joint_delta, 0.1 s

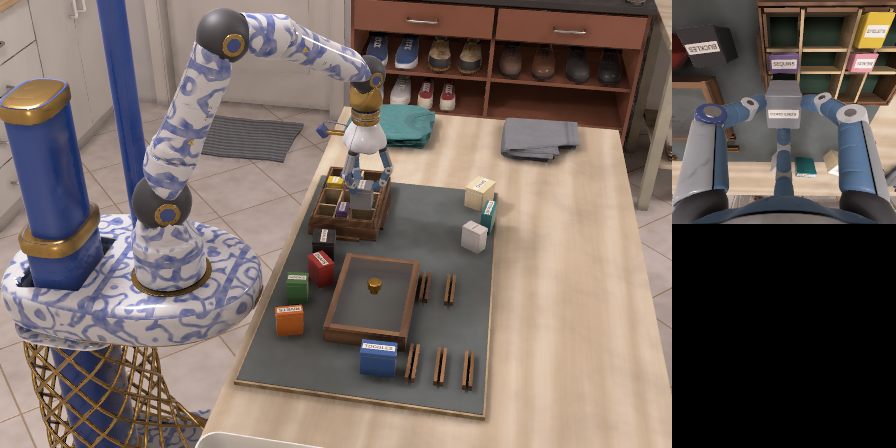R joints -32 19 8 102 -3 60 -19, 402 274 137, -1 -1 -100, 49 87 -1, 42, tips 0 -31 146, 26 15 147, -24 14 146. Torso joints 495. Base. Camera 640 -1230 1038, -16 82 -55, 98 20 0

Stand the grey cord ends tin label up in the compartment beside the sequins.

R498511499501496495504485t500510497i488490495m509494496 B500500500
